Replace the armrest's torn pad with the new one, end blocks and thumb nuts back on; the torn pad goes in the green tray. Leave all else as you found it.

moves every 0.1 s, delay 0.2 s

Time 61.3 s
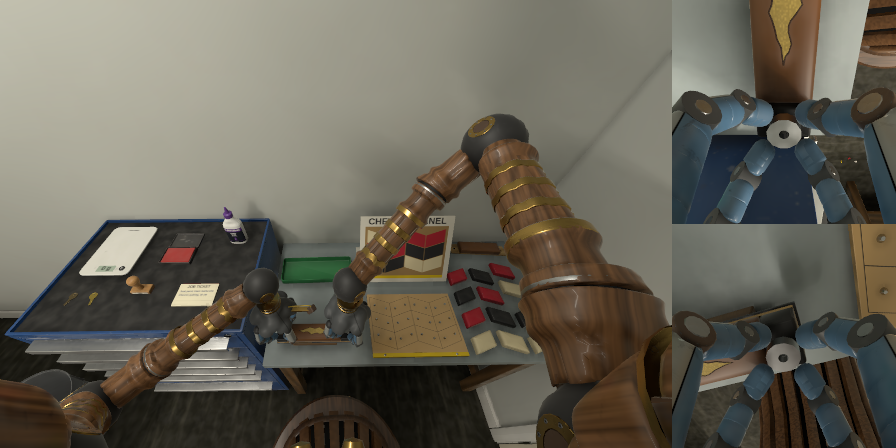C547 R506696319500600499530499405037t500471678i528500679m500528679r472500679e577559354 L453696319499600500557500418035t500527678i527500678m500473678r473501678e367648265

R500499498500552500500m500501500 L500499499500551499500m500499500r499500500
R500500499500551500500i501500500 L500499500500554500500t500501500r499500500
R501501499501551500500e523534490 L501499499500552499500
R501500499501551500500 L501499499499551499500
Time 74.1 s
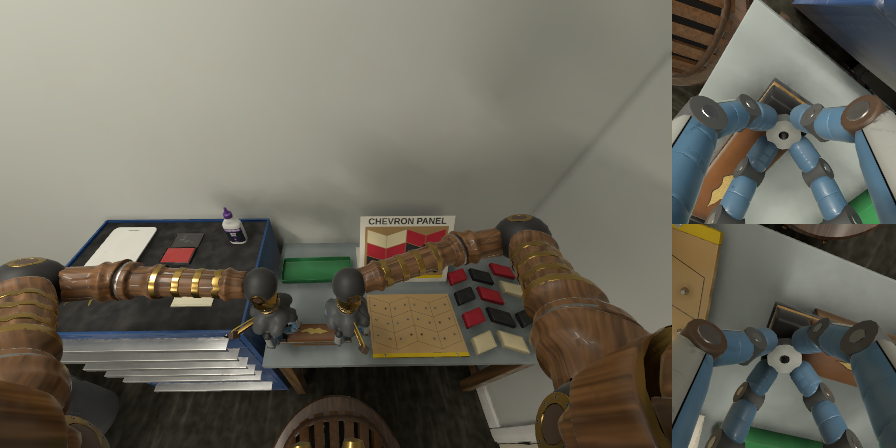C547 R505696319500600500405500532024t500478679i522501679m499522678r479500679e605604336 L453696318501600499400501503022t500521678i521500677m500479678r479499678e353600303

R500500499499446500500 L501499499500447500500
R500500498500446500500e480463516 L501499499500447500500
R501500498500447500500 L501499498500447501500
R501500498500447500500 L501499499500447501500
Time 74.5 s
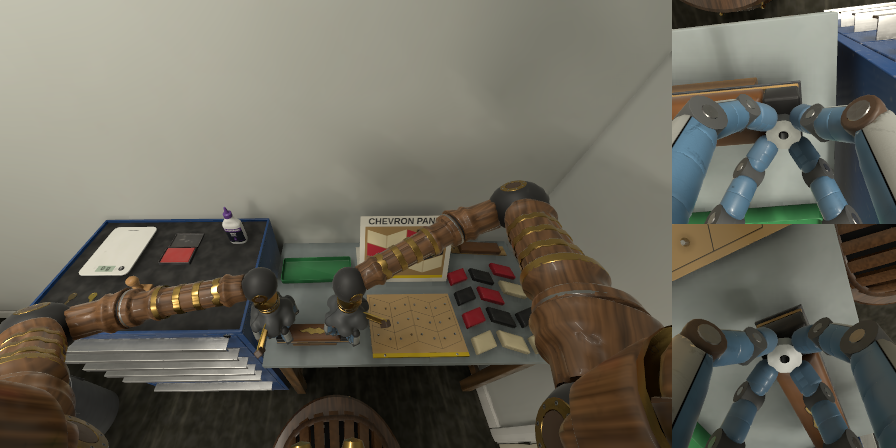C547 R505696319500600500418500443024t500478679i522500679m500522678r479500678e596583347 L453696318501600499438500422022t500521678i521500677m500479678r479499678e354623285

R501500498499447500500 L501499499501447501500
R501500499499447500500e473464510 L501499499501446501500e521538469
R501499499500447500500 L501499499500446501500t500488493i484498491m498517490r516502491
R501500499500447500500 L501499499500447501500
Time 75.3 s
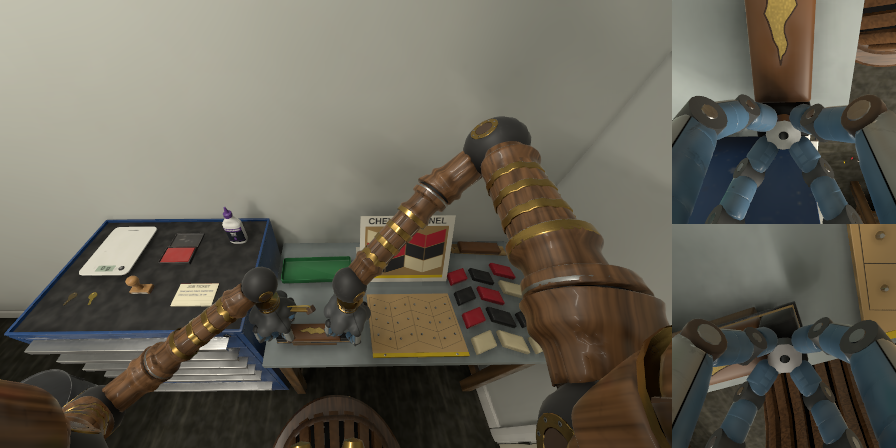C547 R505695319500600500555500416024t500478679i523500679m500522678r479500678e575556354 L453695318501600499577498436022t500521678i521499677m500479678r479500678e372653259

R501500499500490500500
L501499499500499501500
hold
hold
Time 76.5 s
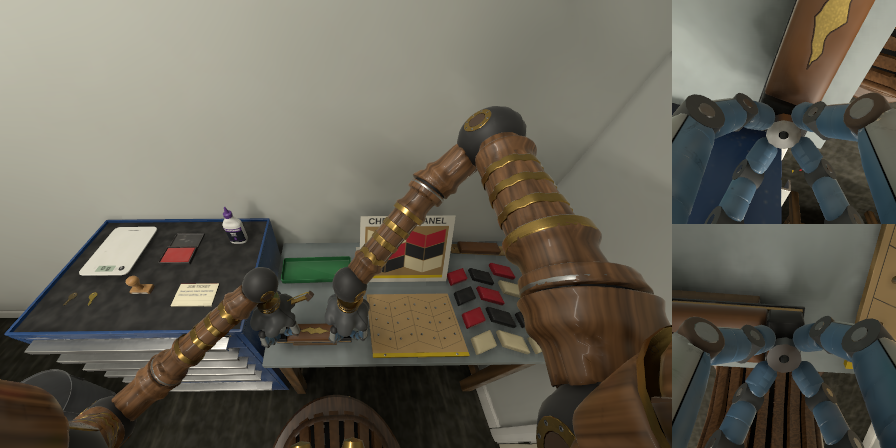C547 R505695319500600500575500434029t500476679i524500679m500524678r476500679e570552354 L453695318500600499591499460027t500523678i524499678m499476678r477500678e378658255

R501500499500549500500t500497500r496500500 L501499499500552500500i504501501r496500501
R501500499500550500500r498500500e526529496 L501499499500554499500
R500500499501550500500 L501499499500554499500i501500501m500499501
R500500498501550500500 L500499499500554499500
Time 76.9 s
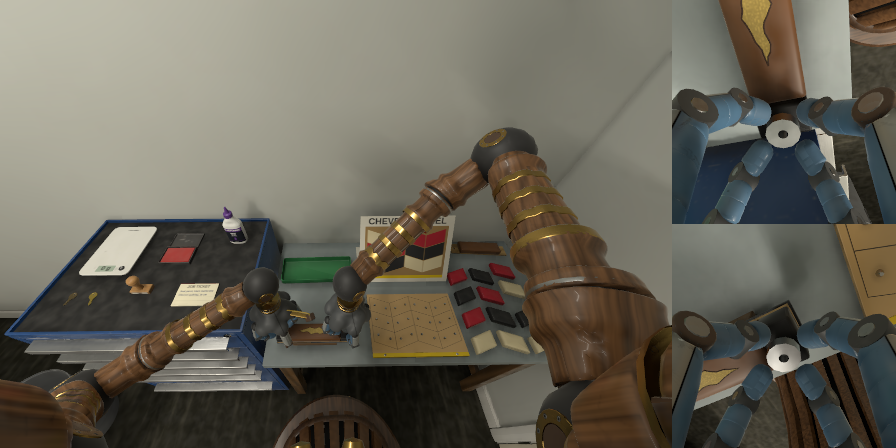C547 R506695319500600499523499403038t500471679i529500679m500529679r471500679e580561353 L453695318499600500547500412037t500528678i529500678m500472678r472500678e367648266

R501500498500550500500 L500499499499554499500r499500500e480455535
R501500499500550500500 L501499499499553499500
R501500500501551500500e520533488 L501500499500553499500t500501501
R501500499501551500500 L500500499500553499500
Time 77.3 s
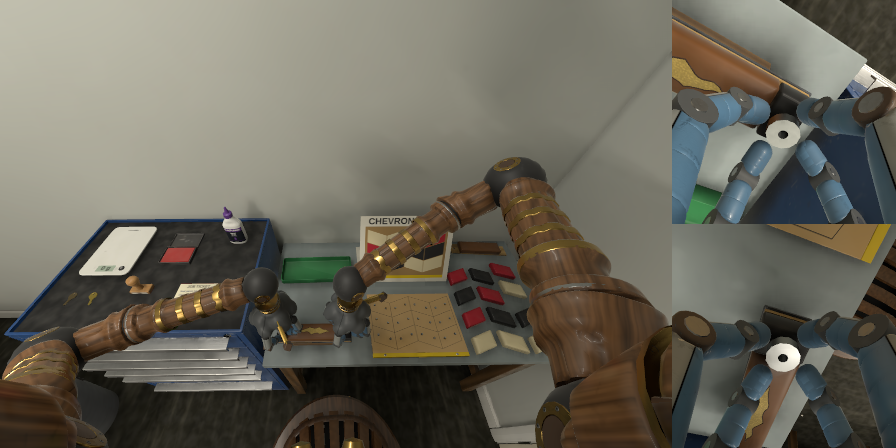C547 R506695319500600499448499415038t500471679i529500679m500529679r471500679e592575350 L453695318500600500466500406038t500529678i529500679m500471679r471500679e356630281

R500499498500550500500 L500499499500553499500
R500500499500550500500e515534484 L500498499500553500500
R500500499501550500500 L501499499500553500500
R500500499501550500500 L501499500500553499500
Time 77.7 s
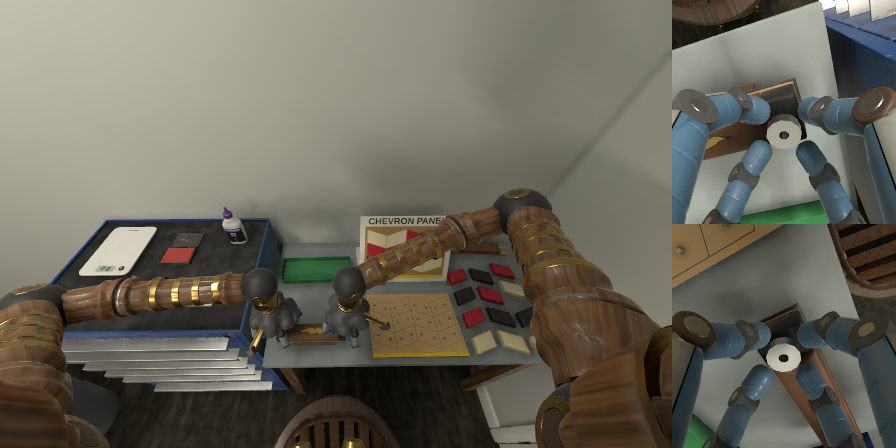C547 R505695319500600499403500477038t500471679i529500679m500529679r471500679e601591343 L453695318500600500408500461039t500530679i529500679m500471679r471500679e353611295

R501500499500550500500e511536479 L500499499499554499500
R501500499500550500500 L500499499500554500500
R500500499501550500500 L501499499500553500500
R500500498501550500500e504536476 L500499499500553500500e517458527
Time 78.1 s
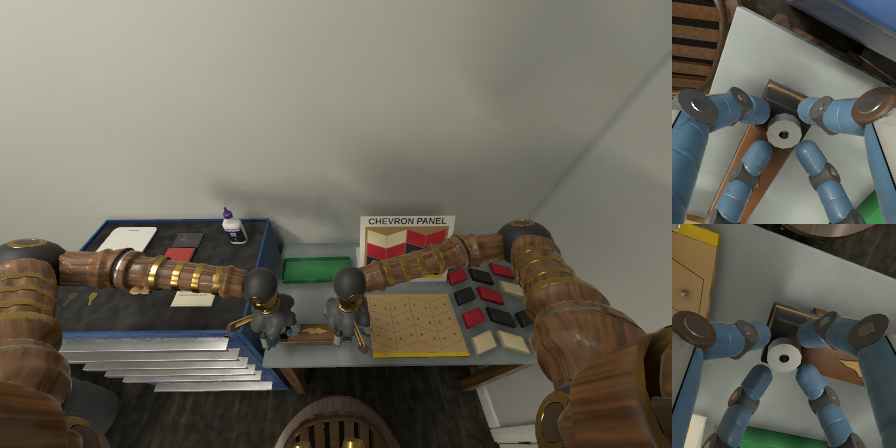C547 R505695319500600499414500552038t500471679i529500679m500529679r471500679e607607335 L453696318500600500409500542039t500530679i529500679m500471679r471500679e355592309

R500500499500550499500 L500499499500553500500
R501500499500550499500 L500499499500553500500
R500500499501550500500 L501499499499553499500
R500500498501550500500e496536469 L500499499499553499500
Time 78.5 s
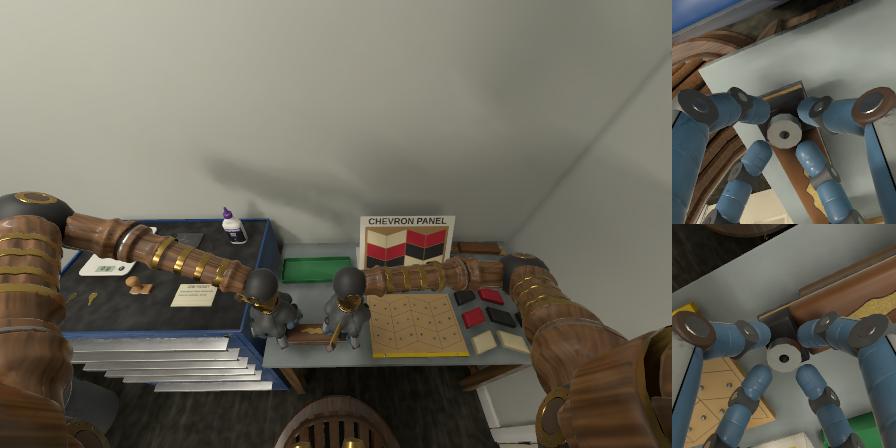C547 R505695319500600499475501597038t500471679i529500679m500529679r471500679e609623323 L453696318500600500469500595039t500530679i529500679m500471679r471500679e362574321

R500499498501550500500 L500499499500553500500
R501499499501550499500 L500499499500550500500
R500500499501550499500e486535465 L500499499500530500500
R500500499501546500500 L500499499500510500500
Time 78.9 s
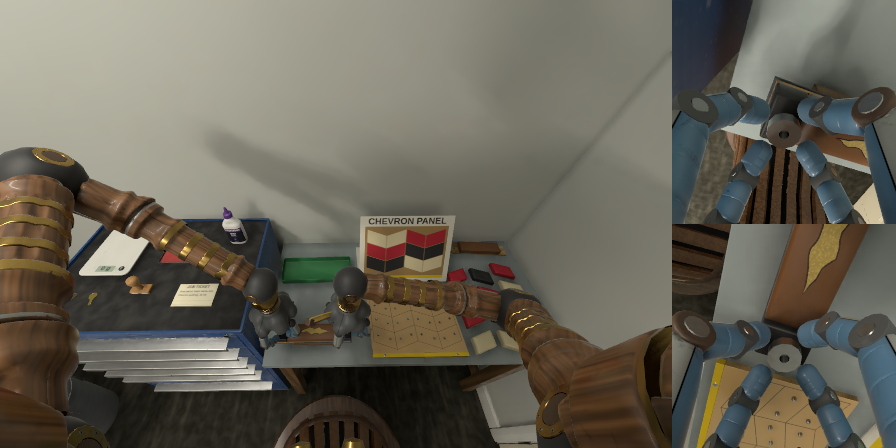C547 R505695319500600499551501586038t500471679i529500679m500529679r471500679e608640308 L453695318500600500548500588039t500530679i529500679m500471679r471500679e374558330

R499500499501528500500
R499500499500509499500
R500500499500501499500
hold
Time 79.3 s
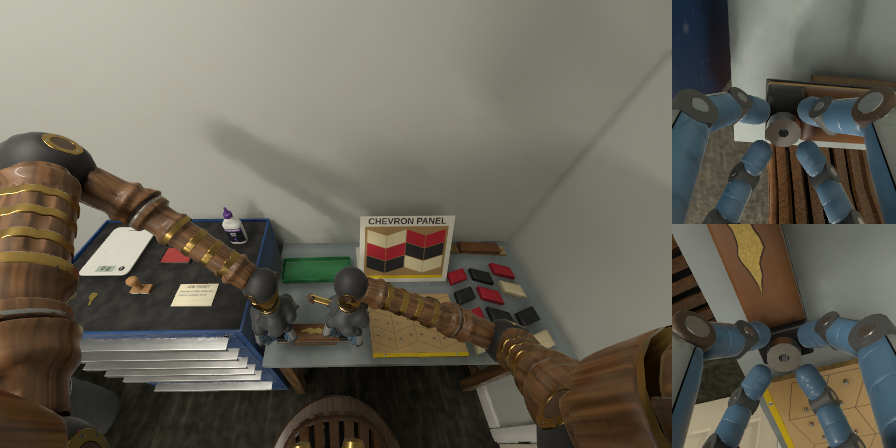C547 R505695319499600500588501547038t500471679i529500679m500529679r471500679e603653294 L453695318500600500563500577039t500530679i529500679m500471679r471500679e379553333

hold
hold
hold
R500500499 L500500499
hold
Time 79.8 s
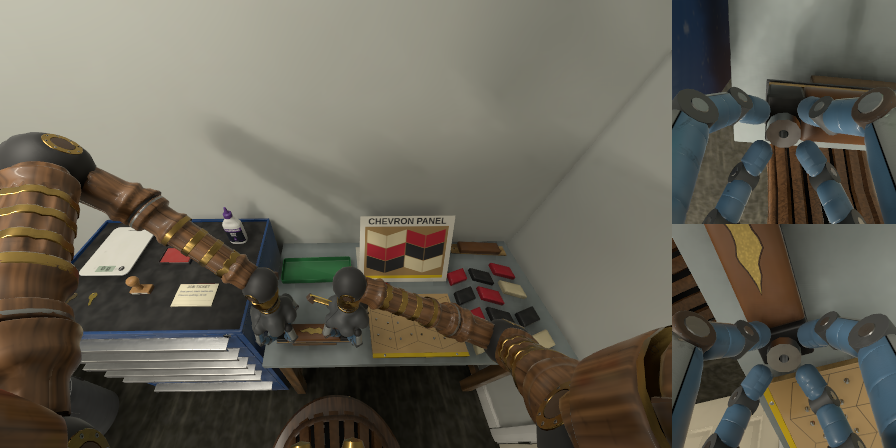C547 R505695319500600500588500547038t500471679i529500679m500529679r471500679e602654294 L453695318500600499563500578039t500530679i529500679m500471679r471500679e379553333

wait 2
R500500499500501500500t500506500i494500500m500495500r505500500e503495506 Lt500494500i495500500m500505500r505500500
Rt500510500m500490500r510500500e505492510 L501500499500501500500i489500500r510500500e495505497
R500500499500501500500t500505500i494500499m500495500r505500500e505492510 L500500499500502500500t500494499i493500500m500506499r507500500
R500499499500502500500t500505500i494500500m500494500r505500500e504493508 Lt500494500i498500500m500506500r505500500
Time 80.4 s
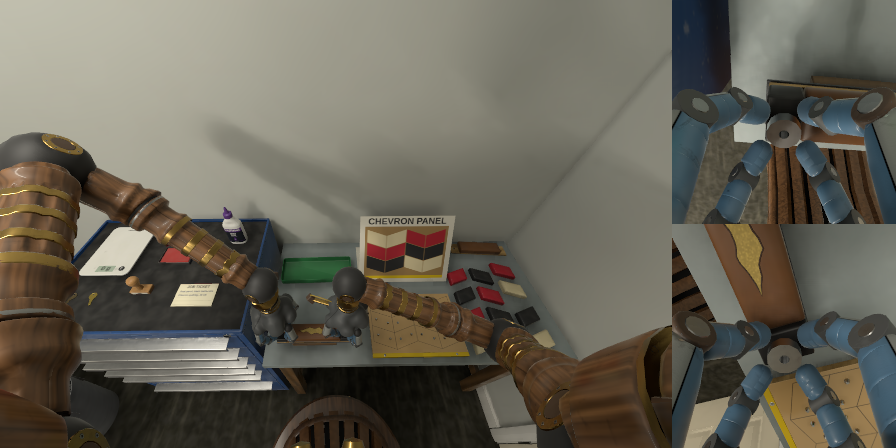C547 R505696319500600500588500547036t500472679i528500679m500528679r472500679e602653295 L453696318500600499563500578037t500528679i528500679m500472679r472500679e379554333

Rt500503498i495500498m500495497r504500498e503496505 L500500499500501500500t500499500i501500499m500505500r501500500
R501500499500502500500t500508496i489500494m500488494r512500494 L501500499500502500500t500497498i494500497m500504498r506500497
Rt500510494i487500492m500486492r514500492 Lt500492495i485500493m500511493r513500493
R500499499500498500500r512500493 L500500499500498500500t500488493i480500490m500516490r518499490
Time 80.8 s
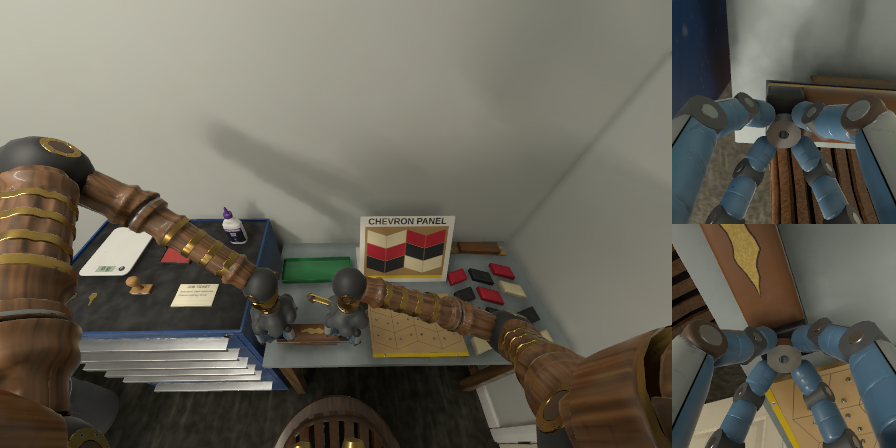C547 R505696319500600500589500545025t500478680i522500680m500523680r477500679e604650299 L453696318500600499565500576027t500523680i524500680m500477680r477500680e378555332

R500499499500479500500 L500500499500479500500i482500491
R500499499500458501500e512469533 L500499499500459500500i482500491m500516491
R500499499500449501500r513501493 L500499499500450500500t500489494i481500490m500517490r518500490
R500499499500448500500t500510494i486499492m501484491r515501492 L500499499501449500500t500488494i480501490m500518490r519500490
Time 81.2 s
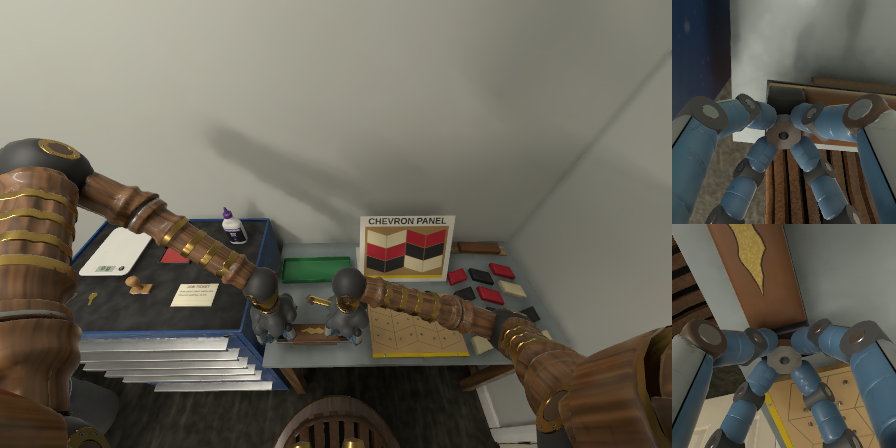C547 R505696319500600500583500556023t500479678i521501678m500521679r479500678e604648301 L453696318500600499555501584024t500522678i522500679m500478678r478500679e375557331

R501498499500448500500t500512494i484499491m501482490r517501491e505458537 L500499499501449501500
R501498499500448500500 L501499499500450501500m501518490
R501499499499452501500t500512494 L501499499500454500500
R501498499499456501500i484498491 L500499499500458500500
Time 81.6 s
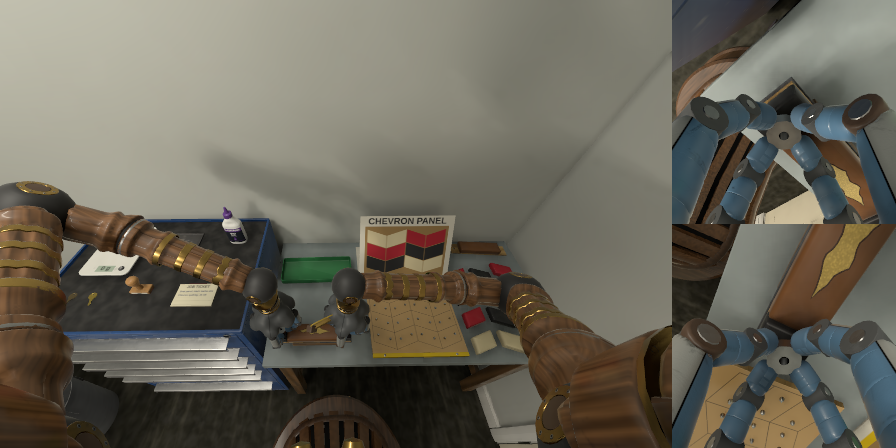C547 R505696319501600501509499600022t500479678i521501678m499521678r479499678e609626321 L453696318500600499471501596024t500522678i522499679m499478678r478501679e361576319

R500498499500456500500e497474519 L500499499500457500500
R500499499500452500500 L501499499500453500500
R500498499499449500500 L501499499500450501500r519498490
R500498499499449500500 L501499499500449501500
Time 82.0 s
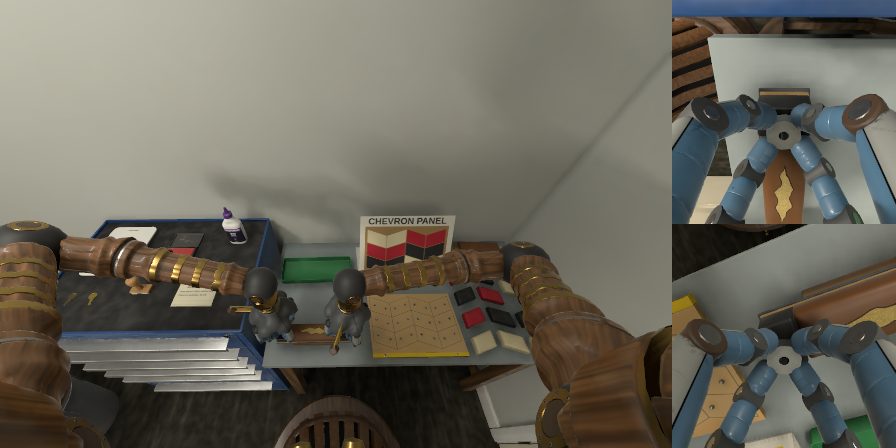C547 R505696319500600501442500581022t500479678i521501678m499521678r479499678e607613330 L453696318501600499417501555024t500522678i522499679m499478678r478501679e355591309

R500498499500449500500e488461523 L501499498501449500500
R500498499500448500500 L501499498501449500500
R500498499499448500500m502482490r517502490 L501499499500449500500
R500498499499448500500e484461518 L501499499500450501500
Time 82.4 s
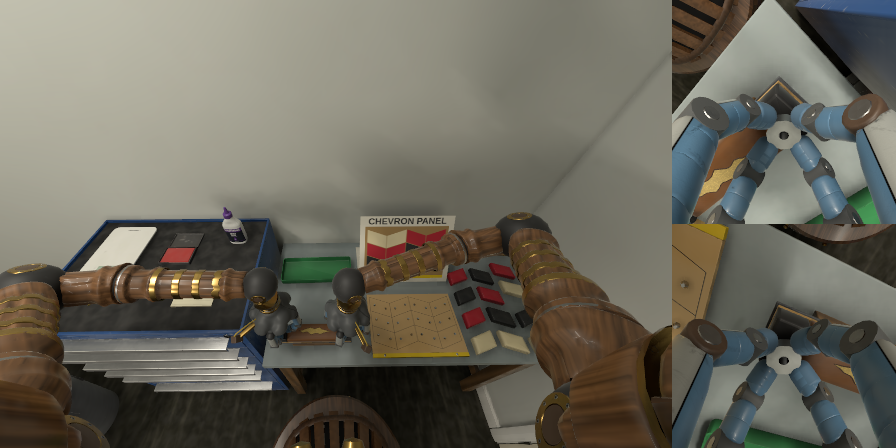C547 R505696319500600500403500525022t500479678i521500678m499521678r479499678e604601338 L453696318501600499401500490024t500522678i522500679m500478678r478500679e352605299

R500498499500448501500 L501499499500450501500
R500498499500448500500 L501499499500449500500
R500498499500448500500e478463513 L501499499500449500500e513538470
R500498499499448500500 L501499499500449501500
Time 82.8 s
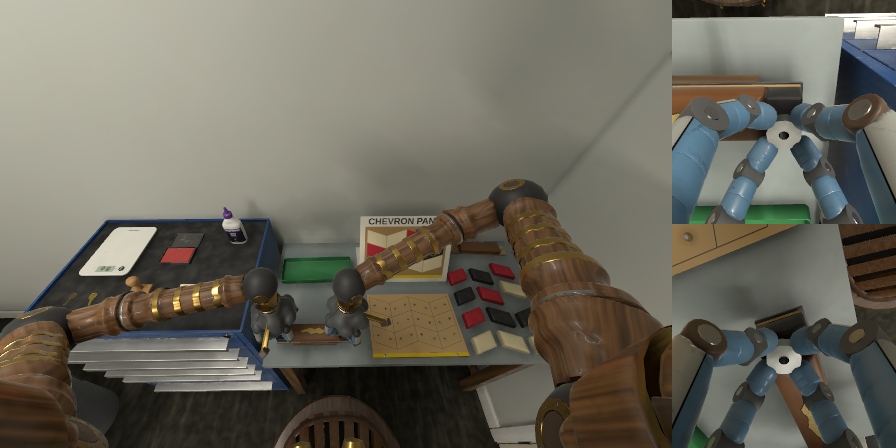C547 R505696319500600500420500439022t500479678i521500678m500521678r479499678e594581348 L453696318501600499445499417024t500522678i522500679m500478678r478500679e355627282

R500498499499448500500 L501499499500449501500
R501498499500449500500e474467508 L501499499501449501500
R501499499500449500500t500513493r516502492 L501500498501450501500m503518490
R501499499500448500500 L501500498500450501500
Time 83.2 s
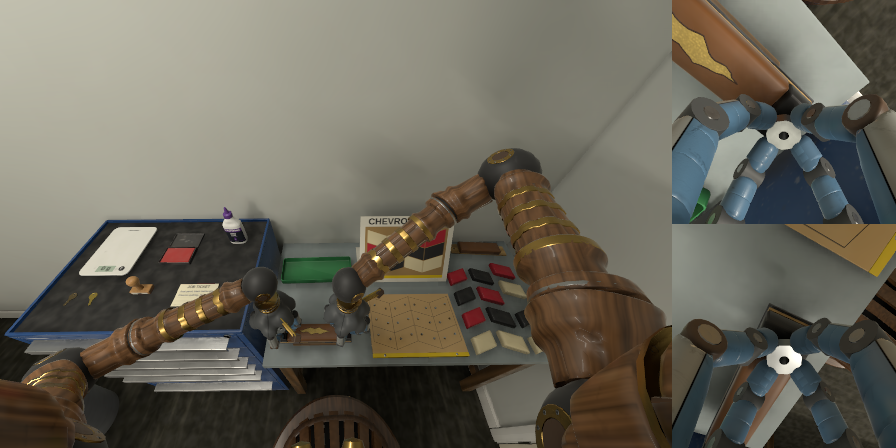C547 R505696319500600500479500402022t500479678i521500678m501521678r479500678e586569352 L453696318501600499511499401024t500522678i522499679m499478678r478501679e361640271

R501499499500448500500e469469503 L501500499500449501500
R501499499500448500500 L501499499500449501500e535531474
R501498499499460500500 L501498499500461501500e523518485
R501497499499482500500e496493500 L501498499500482501500e506503500
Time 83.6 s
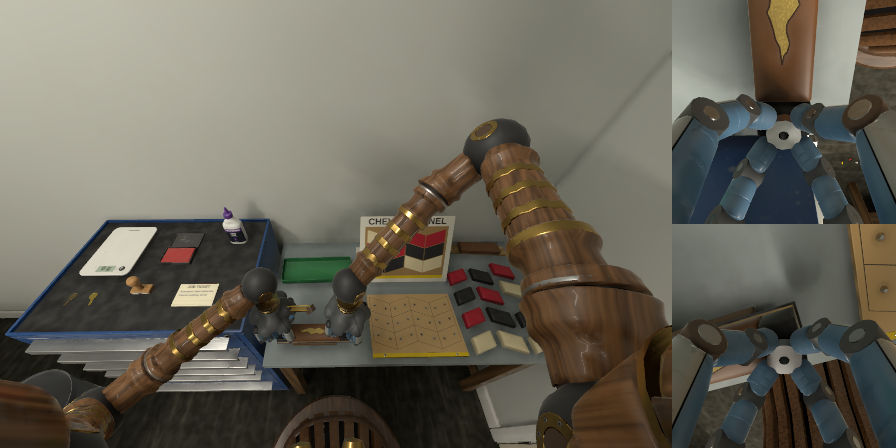C547 R505696319500600501564500423022t500479678i521500678m501521678r479500678e569552354 L453696319501600499584499446024t500522678i522499679m500478678r479501679e378659254

R501498500e510506500 L500498499e494495508
R501498500t500511494i486499493m500485492r513501493e512508500 L501497499e491493509
R501497499t500510495i488499494m500487493r511500494e509506500 Le494495507
Rt500509495i489499495m500488494
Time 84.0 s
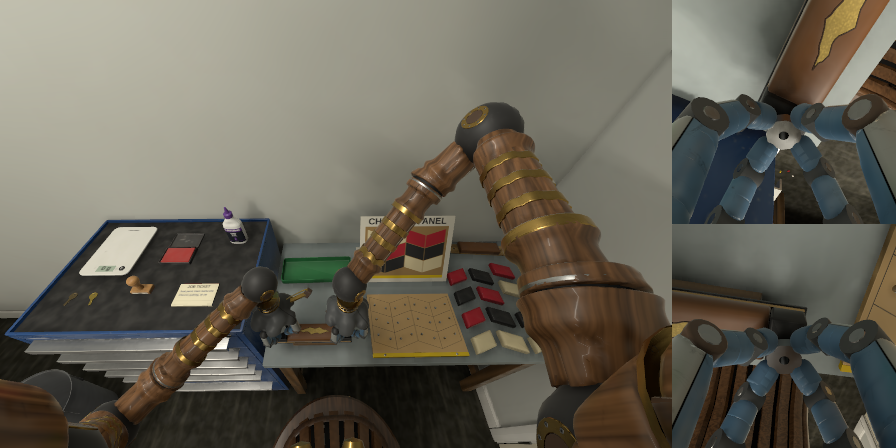C547 R505695319500600500582500442022t500479678i521500678m501521678r479500678e569551354 L453695319501600499595499469024t500522678i522499679m500478678r479501679e379659254

hold
Li480502489
hold
R501495501500501500500e506501499 L500494500500504500500e495495509
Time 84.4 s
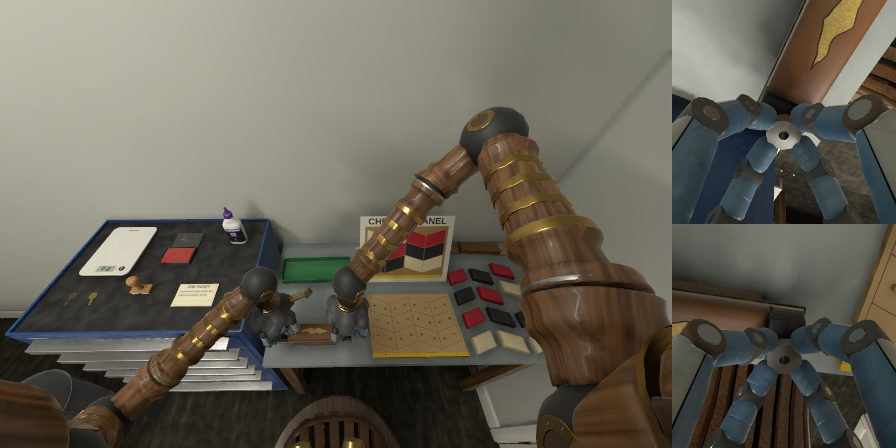C547 R505695319500600500581500442023t500479678i522500678m500521678r479500678e571552354 L453695318500600499595499469024t500522678i522499679m500478678r479501679e377658255

R501488503500503500500e517502498 L500484502501510500500e486486523
R500486510501506500500e521501497 L501481509501521500500e480477535
R501492519500510500500e517499497 L501486520500535500500e479470544
R501500528500512500500r510500495e512499498 L501494529499544500500e481465547
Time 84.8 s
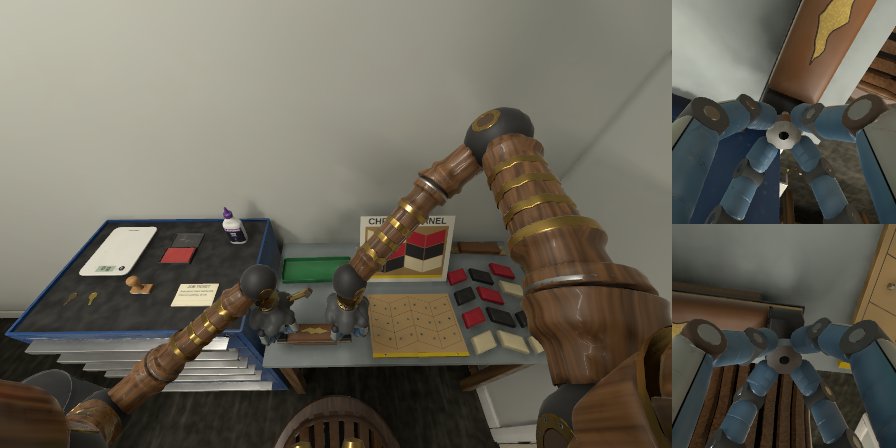C547 R506691321500600500579499439023t500479678i522500678m500521678r479500678e577552353 L453690320500600500591500458024t500522678i522500679m500478678r479501679e372652264

R501506534500513500500e513506498 L501500535500547499500e483463545
R501510536500514500500e521522497 L500506536500548499500e485463541
R501513536501514501500e520527497 L500511533500548499500i480502489r519497489e488465536
R502518532501514501500t500510495i488499494m501487493r511501494 L501517527501547499500e491468530
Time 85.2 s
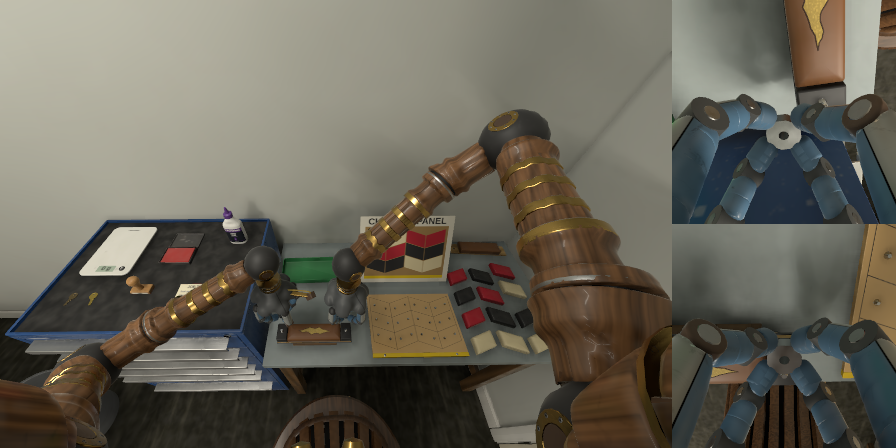C547 R505692332501600499568499427023t500479678i522500678m500521678r479500678e581553352 L453689331500600499553499415024t500522678i522500679m500478678r479501679e366640280

R502524527501514500500 L500522521501547499500e493472524
R501527520501513500500t500511494i486499492m500485492r513500493 L499527514501547499500e496476520
R500526514501510500500t500513493i484499491m500483491r515500492 L499532509500547499500e498479518
R500523508501507500500i483499491m500482490r516500492e501527498 L500533505500539499500e502492510
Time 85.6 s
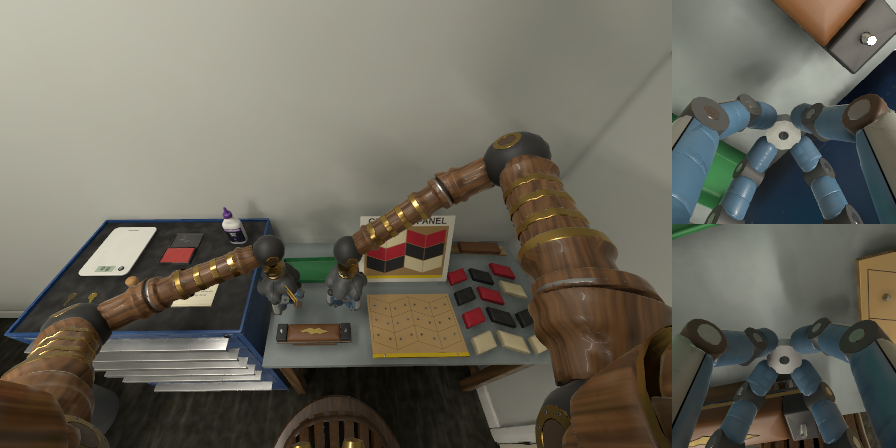C547 R506702347500600499549499413023t500479678i522500678m501521678r479500678e586567351 L453697344500600499474499404024t500522678i522500679m500478678r479500678e362623296

R500520502501504501500e508532495 L500529501501523499500e504506499
R501515499501502501500e510528494 L500523498501510499500
R501510499 L500514498
R500506499t500511494i486499493m501485492r513500493 L500507498r518498490
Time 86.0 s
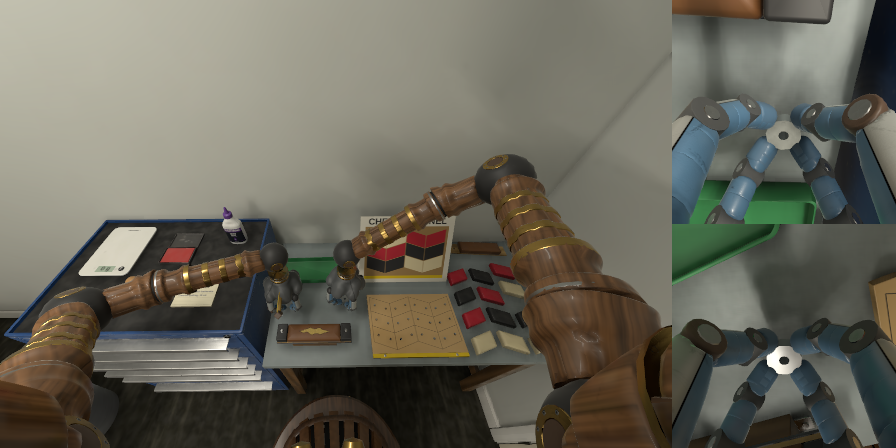C547 R506711351500600499540499409022t500479678i521500678m500521678r479500678e588576350 L453710346500600499433499426024t500522678i522500679m500478678r479500678e363622298

Rt500509495i489499495m501488494r510500495
hold
hold
hold
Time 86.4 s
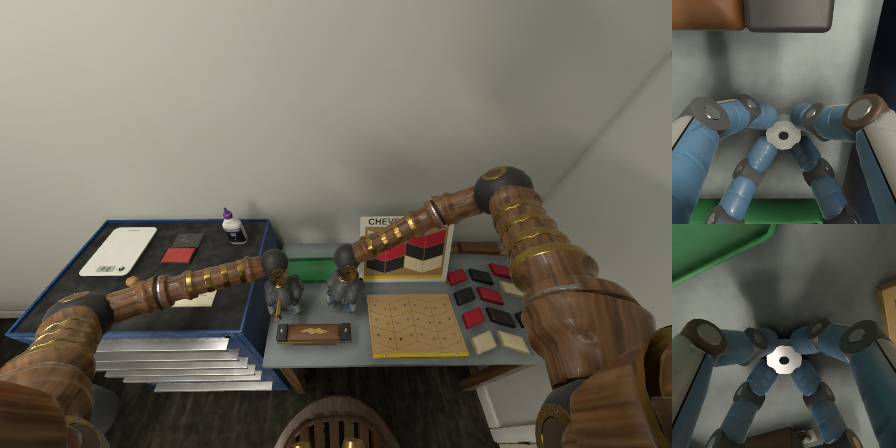C547 R506715351500600500540500408023t500479678i521500678m500521678r479500678e589581350 L453715346501600499431500428024t500522678i522500679m500478678r479500678e363624297

Rt500505497i494500497m500494497r505500497 Lt500494497i490501495m501509495r509499496
Rt500500501i499500500m500499500r501500500 Lt500501500i499500500m500501500r501500500
Rt500499500i501500500m500501500r499500500 Li501500500m500499500r499500500
Rt500499500i502500500m500501500r499500500 Lt500501500i501500500m500499500r499500500
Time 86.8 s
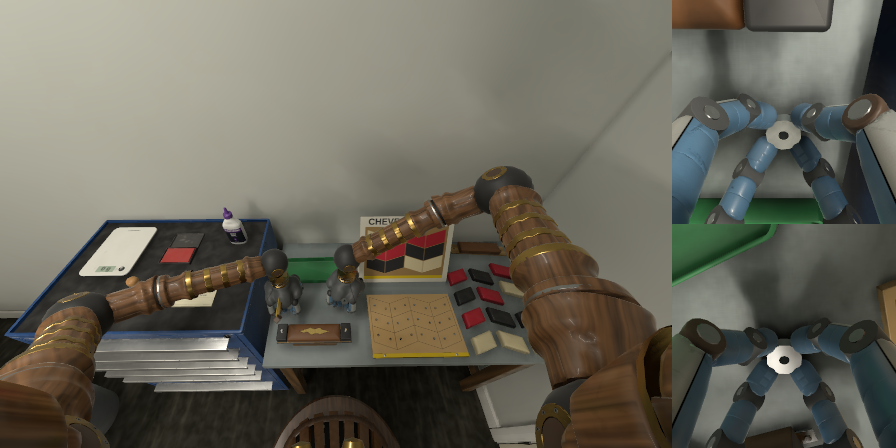C547 R506714351500600500540500408024t500478679i522500679m500522679r478500678e588581349 L453715346501600499431500428026t500523679i523500679m500477678r478500679e363624297

Rt500498499i502500499m500502499r498500499 Lt500501499i501500499m500498499r498500499
Rt500497499i503500499m500503499r497500499 Lt500502499i502500499m500498499r498500499
Rt500492500i507500500m500508500r492500500 Lt500507500i509500499m500493500r492500499
Ri507500501 Li508500500
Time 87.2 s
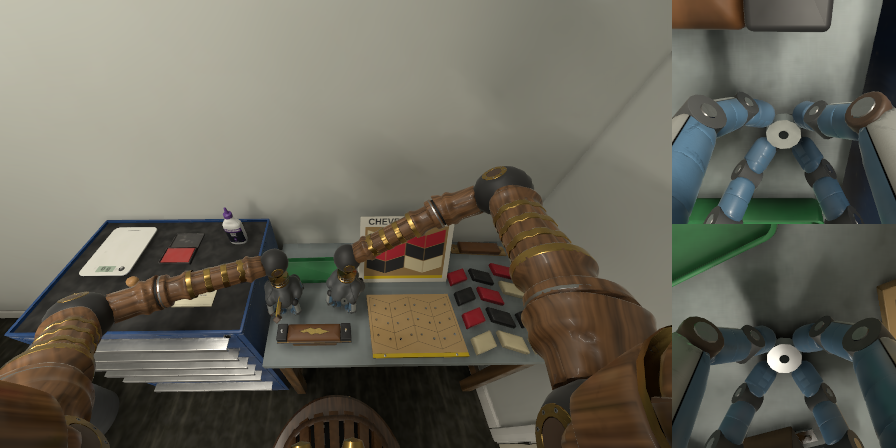C547 R506714351500600500540500408028t500476678i524500678m500524678r476500678e589581349 L453714346501600499431500428029t500524678i525500679m500475678r476500679e363624297

Li505500501r494500501
Lt500502500i501500500
R501495499 L501495499
R501487499 L501488499m500499500
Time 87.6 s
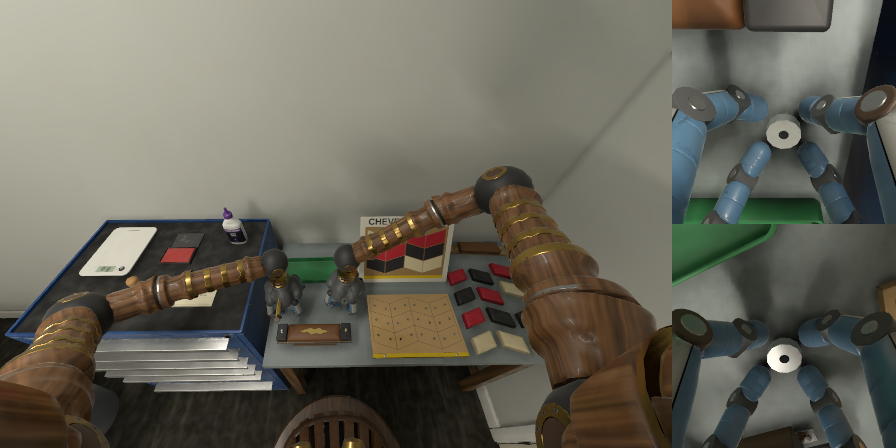C547 R506714351500600500540500408043t500469679i531500679m500531679r469500678e589580350 L453714346501600499431500428042t500531679i532500679m500469679r469500678e363624297

R501480499 L500480499
R500476499 L500476499
R500480499 L500480499
L501490499
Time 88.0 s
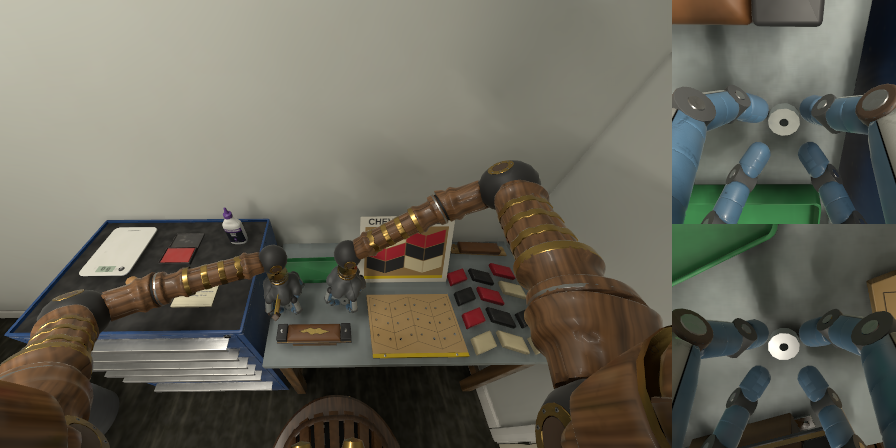C547 R506708351500600500540500408043t500469679i531500679m500531679r469500678e590577350 L453708346501600500431500428044t500532679i531500679m500468679r468500679e362622298

hold
hold
R501499499
Lt500513500i510500500m500490500r508500500
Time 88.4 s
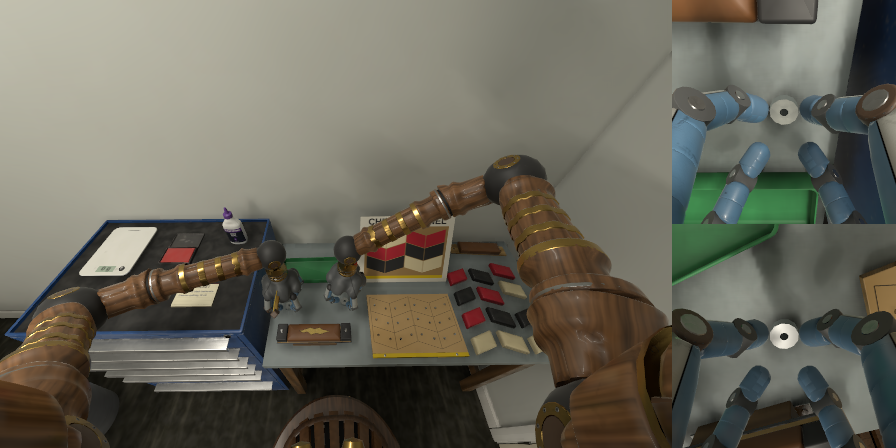C547 R506705351500600500540500408043t500469679i531500679m500531679r469500678e591574350 L453705346501600500431500428044t500532679i531500679m500468679r468500679e361620298

Lr517500492
Li509500500m500489500r517500491
Lr517500490
Lr516500489
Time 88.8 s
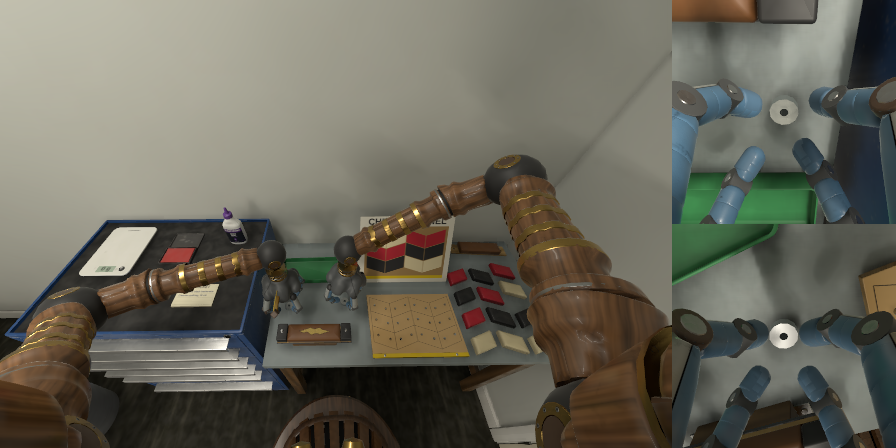C547 R506704351500600500540500408043t500469679i531500679m500531679r469500678e591574350 L453705346501600500431500428064t500543679i539500678m500460679r480500675e361620298

Lr515500489
Lr514500488
Lr513500487
Lr512500487
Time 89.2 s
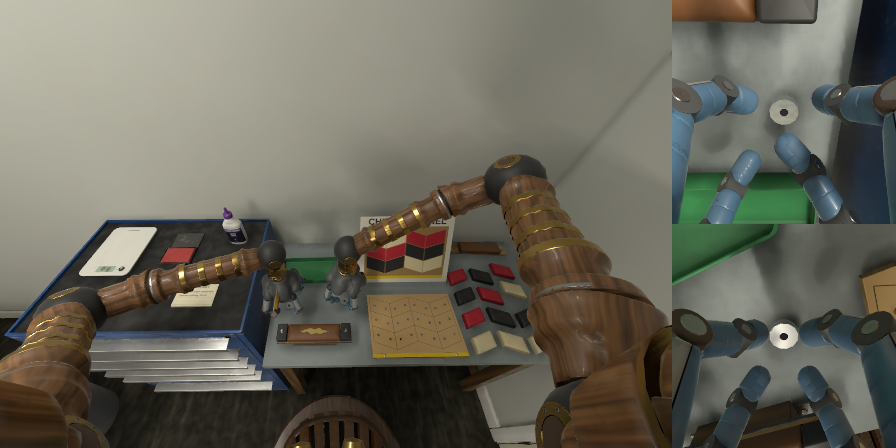C547 R506704351500600500540500408043t500469679i531500679m500531679r469500678e591574350 L453705346501600499431500428070t500545679i542500679m500455679r499500661e361620298

Lr512500486
Lr511500486
Lr510500485
Lr509500485
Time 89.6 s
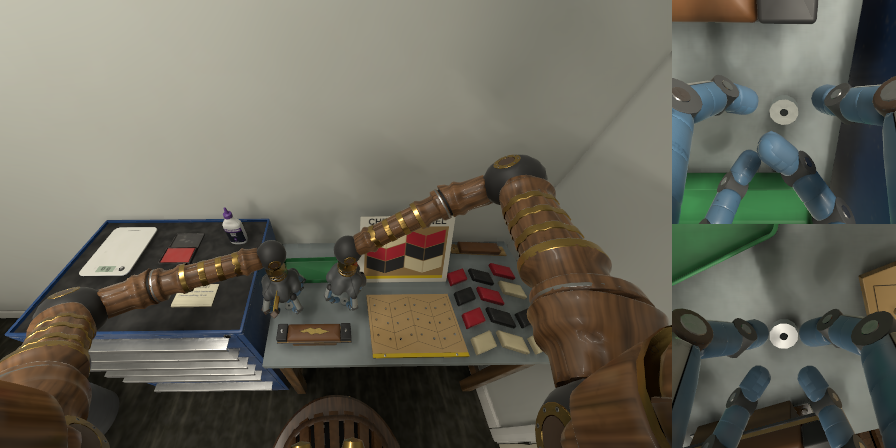C547 R506704351500600500540500408043t500469679i531500679m500531679r469500678e591574350 L453705346501600499431500428070t500545679i542500679m500455679r516500643e361620298

Rt500487501i509500500m500509500r508500501 Lr508500485
Rt500487500r517500492 Lr505500487
Rt500490500i509500500m500510500r517500492 Lr502500490
Rm500507500r517500491 Lr500500492
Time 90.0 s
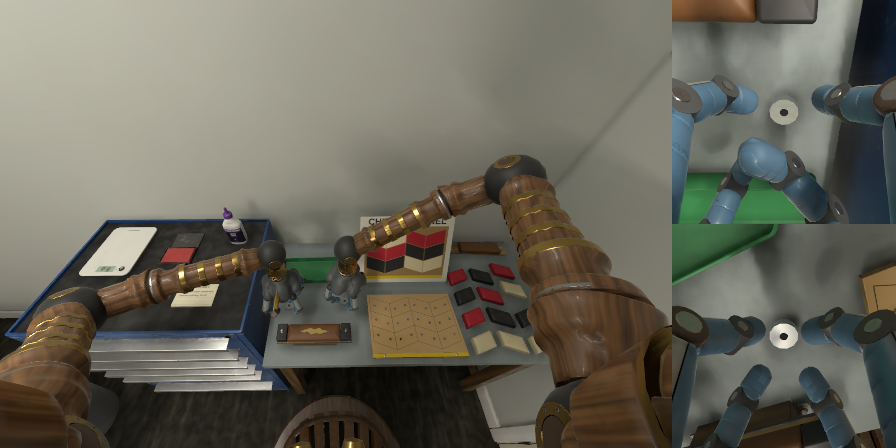C547 R506704351500600500540500408055t500461679i535500679m500536679r473500679e591574350 L453705346501600499431500428070t500545679i542500679m500455679r526500626e361620298

Rr516500490 Lr499500493
Rr515500489
Rr514500488 Lr500500497
Rr513500488
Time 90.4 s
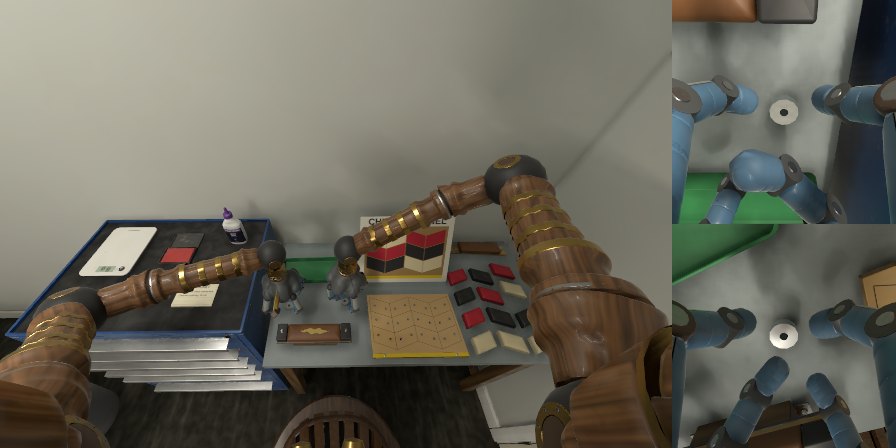C547 R506704351500600500540500408069t500455679i542500679m500544679r495500666e591574350 L453705346501600499431500428070t500545679i542500679m500455679r526500615e361620298

Rr513500487
Rr512500486
Rr511500486
Rr510500485
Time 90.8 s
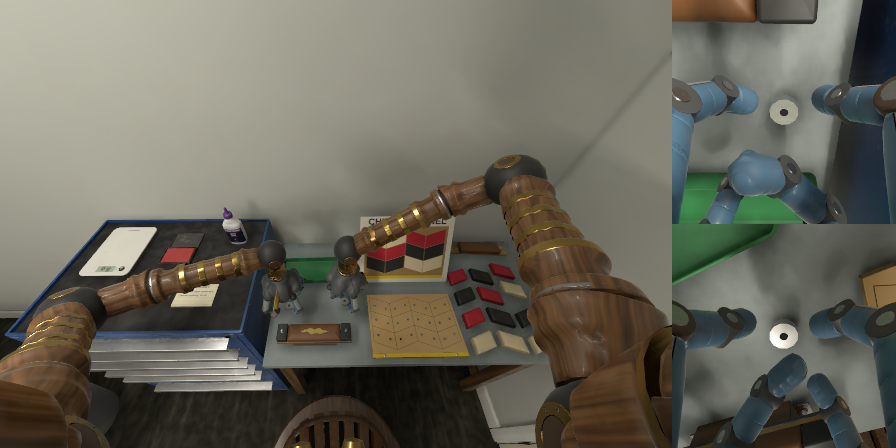C547 R506704351500600500540500408069t500455679i542500679m500544679r514500648e591574350 L453705346501600499431500428070t500545679i542500679m500455679r526500614e361620298

Rr509500485
R500494497500502500500r507500486 L501492500500508501500
R500483493500504500500r504500489 L501478500500523500500
R501476488500506500500r502500491 L500467499500536500500
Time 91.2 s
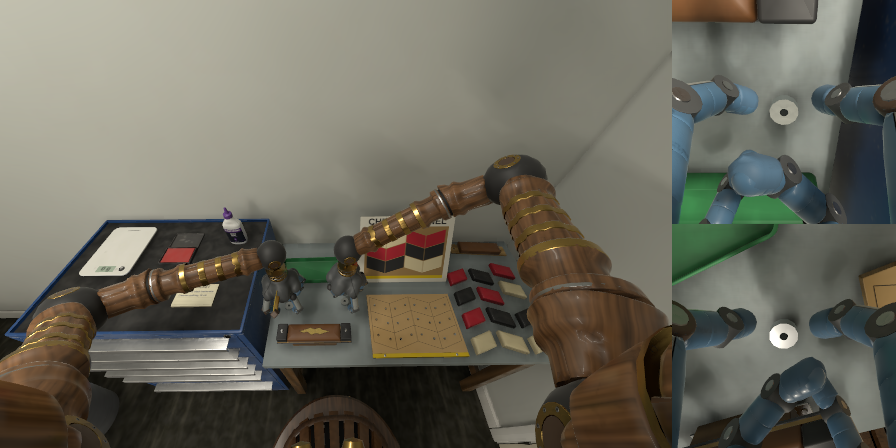C547 R506704351500600500540500408069t500455679i542500679m500544679r524500632e591574350 L453704346501600499430500429070t500545679i542500679m500455679r526500614e361620298

R501475481500508500500r500500493e504487499 L500461497500543500500
R501478474500508500500r500500494e503488500 L501463494500547500500
R501480470500508500500r499500494 L501469489500548500500e494458516
R500483467500508499500r499500494 L501478483499548500500e495461511
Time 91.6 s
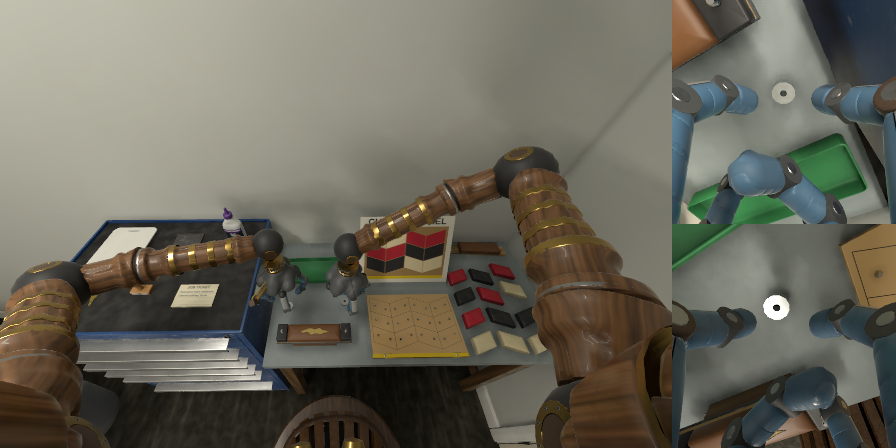C547 R506694344500600500530500405069t500455679i542500679m500544679r527500620e593569349 L453690346500600500402500478070t500545679i542500679m500455679r526500614e358606305

R500485466500508499500 L501485478499548500500e496467507
R500493463499509500500 L501497471500548500500e497476505
R501499464499511500500 L501505465500547500500
R501508470499510500500 L501512462499547500500
